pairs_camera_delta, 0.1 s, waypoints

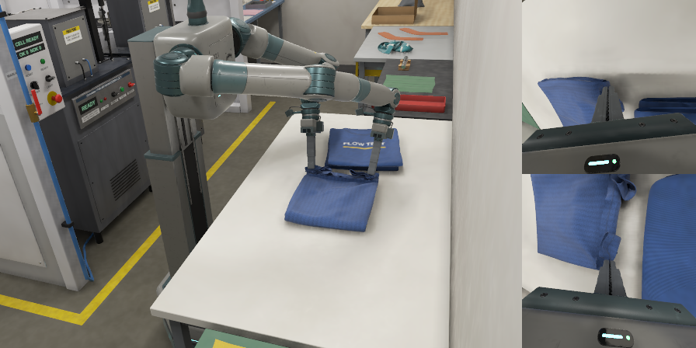R 388 -10 1650, -17 98 13, 33 -7 94, 2. L 184 -31 1719, 2 100 6, 33 -6 94, 2. Base. Camera 1687, -7 -87 -49

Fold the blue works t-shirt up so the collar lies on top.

R: position x=+0 y=-1 z=-1 rotation rx=+0.0 ry=+0.0 rz=+0.0 grip=+10 | L: position x=+0 y=+0 z=+0 rotation rx=+0.1 ry=+0.0 rz=+0.0 grip=+12 | base forward=+0 left=+1 turn_left=+0.0
